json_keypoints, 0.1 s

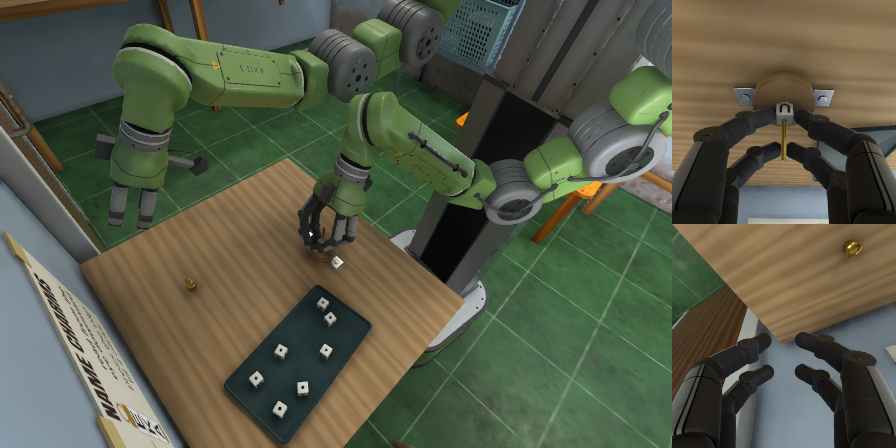R 760 -188 130, 40 -14 -91, 34 94 0, 22, tips 18 -19 147, 18 19 147, -18 19 147, -18 -19 147. L 496 -24 43, 41 6 -91, -15 99 0, 18, tips 18 17 146, 18 -17 146, -18 -9 143, -18 9 143. Base. Camera 735 281 571, -43 -47 -77, -81 58 9
{"right": {"points": [712.4, -171.0, 238.7, 753.1, -207.5, 129.9, 767.3, -167.9, 130.0], "thumb": [18.4, -19.4, 147.0], "index": [18.4, 18.8, 146.6], "middle": [-18.4, 18.8, 146.6], "ring": [-18.4, -18.8, 146.6]}, "left": {"points": [446.9, -32.0, 152.5, 493.7, -5.8, 43.5, 499.2, -42.9, 43.4], "thumb": [18.3, 17.0, 145.7], "index": [18.4, -16.6, 146.1], "middle": [-18.4, -8.7, 143.2], "ring": [-18.4, 8.8, 143.2]}, "base": [0.0, 0.0, 0.000]}

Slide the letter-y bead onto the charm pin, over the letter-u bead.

{"right": {"points": [712.2, -171.0, 238.8, 752.8, -207.9, 130.0, 767.3, -167.5, 130.1], "index": [18.4, 18.5, 146.5], "middle": [-18.4, 18.5, 146.5], "ring": [-18.4, -18.5, 146.5]}, "left": {"points": [446.7, -32.1, 152.7, 493.3, -3.7, 43.8, 499.5, -45.2, 43.7], "thumb": [18.3, 19.3, 145.8], "index": [18.4, -19.6, 146.1], "middle": [-18.4, -15.7, 144.2], "ring": [-18.4, 15.8, 144.2]}, "base": [0.1, 0.0, 0.000]}
